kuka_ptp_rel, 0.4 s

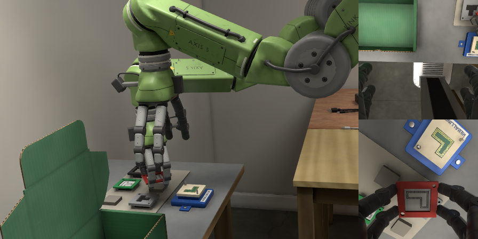R joints -25 -9 53 51 141 116 39, 469 -18 66, 1 0 -100, -60 80 -1, 53, tips 18 -35 146, 18 34 146, -18 33 146, -18 -36 146. L joints -5 -56 89 83 114 155 -152, 352 175 217, 0 0 -100, 0 -100 0, 126, tips 18 74 147, 18 -74 147, -18 -74 147, -18 74 147. Torso joints 820. Base. Camera 18 953 495, 35 -90 -26, -94 -33 -9

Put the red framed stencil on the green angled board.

R: PTP_REL {A1 -1.99, A2 -14.83, A3 1.19, A4 15.93, A5 -1.53, A6 3.21, A7 28.95}
R: GRIP(38.0)
L: PTP_REL {A1 -0.01, A2 0.14, A3 0.02, A4 -0.18, A5 -0.01, A6 0.01, A7 0.00}
